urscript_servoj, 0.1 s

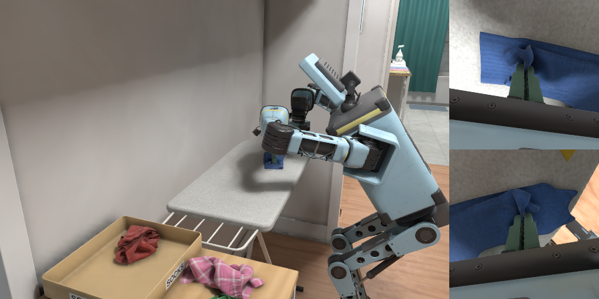R joints 143 42 -92 131 -73 89 -48, 373 -147 898, 0 0 -100, -69 -72 0, 3. L joints 139 30 -91 114 104 -90 95, 441 89 896, 0 -1 -100, 20 -98 1, 3. Torso joints 285. Base. Camera 169 1583 1466, 30 -90 -33, -95 -32 -1
servoj([2.4963, 0.7410, -1.6084, 2.2903, -1.2705, 1.5464, -0.8351]) # right
rq_move(247) # right
servoj([2.4224, 0.5260, -1.5894, 1.9869, 1.8073, -1.5691, 1.6608]) # left
rq_move(247) # left
set_torso([0.285])
set_base([0.000, 0.000, 0.0000])

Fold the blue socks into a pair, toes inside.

servoj([2.4948, 0.7448, -1.6095, 2.2928, -1.2731, 1.5460, -0.8365]) # right
rq_move(212) # right
servoj([2.4214, 0.5260, -1.5906, 1.9880, 1.8057, -1.5676, 1.6615]) # left
rq_move(224) # left
